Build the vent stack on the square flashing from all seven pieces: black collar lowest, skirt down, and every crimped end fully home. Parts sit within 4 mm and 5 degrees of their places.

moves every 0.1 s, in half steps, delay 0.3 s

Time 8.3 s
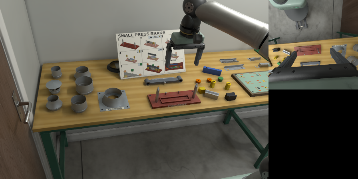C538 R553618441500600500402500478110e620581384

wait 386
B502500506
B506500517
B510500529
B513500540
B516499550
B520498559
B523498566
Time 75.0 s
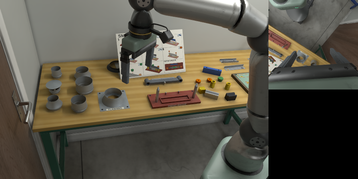C538 R508601398500600500440500420110e596564398

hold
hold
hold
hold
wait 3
R492508514500500500470
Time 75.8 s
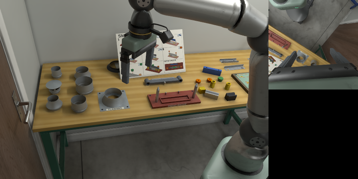C538 R508601398500600500440500420110e596564398

R484520532
R473534554503504503500
R468544572506508506500
R464550582506510508500
R461552584507512510500
R461554587509514511500
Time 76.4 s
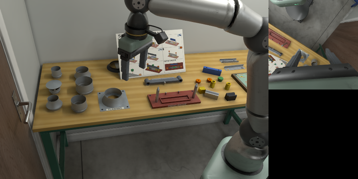C538 R505605405499600501439500420080e594565400

R463552589510514512500
R464552587513516512500
R464552587513516512500
R464552590514516514500
R467550590517518514500
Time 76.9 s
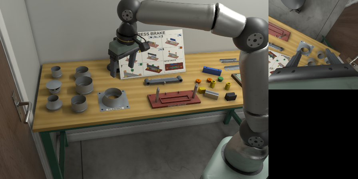C538 R493621431490599510429500429080e587568407

R465552589517518514500
R467552590516518512500
R467550590517518511500
R468550591519518512500
R470550590519516512500
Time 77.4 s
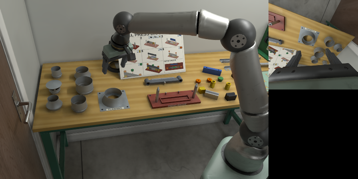C538 R484636456481595526419500442080e579573413

R470550590520516511500
R468550591520516511500
R471550591520516511500
R473550593520516508500
R473550590520514508500
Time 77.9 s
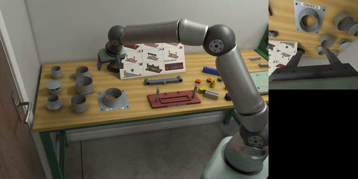C538 R475650482478586546410500456080e567582419

R473548590519512507500
R475548590519512507500
R475552590517512505500
R475550590516510504500
R478548587514510505500
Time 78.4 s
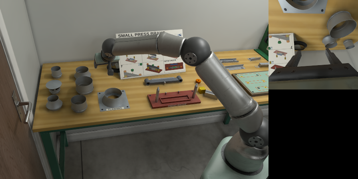C538 R468664507480575563405500469080e553598426

R481546581511508505500
R486538561509504503500
R491526541507502501500
R493510519
hold
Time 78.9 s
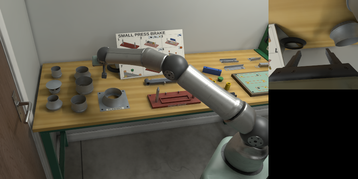C538 R462678531483566573402500478080e544623437

R500500500
hold
hold
hold
hold
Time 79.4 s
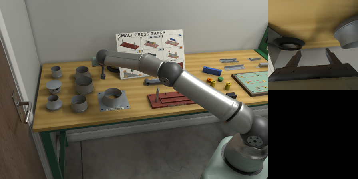C538 R461680535483564575402500478080e543627438

hold
hold
hold
hold
hold
hold
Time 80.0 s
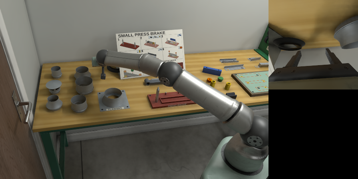C538 R461680535483564575402500478080e543627438

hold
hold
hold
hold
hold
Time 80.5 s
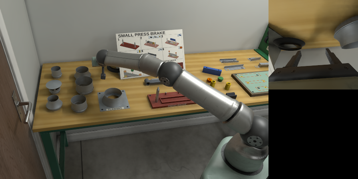C538 R461680535483564575402500478080e543627438

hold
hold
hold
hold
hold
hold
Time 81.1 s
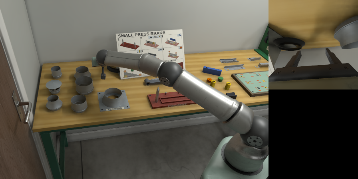C538 R461680535483564575402500478080e543627438

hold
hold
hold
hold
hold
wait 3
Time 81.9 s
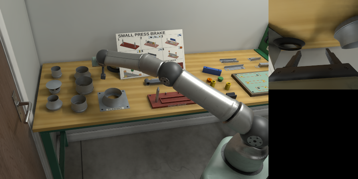C538 R461680535483564575402500478080e543627438

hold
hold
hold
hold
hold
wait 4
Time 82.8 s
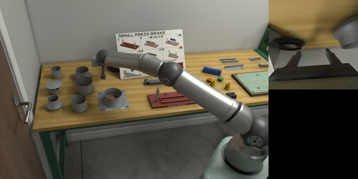C538 R461680535483564575402500478080e543627438

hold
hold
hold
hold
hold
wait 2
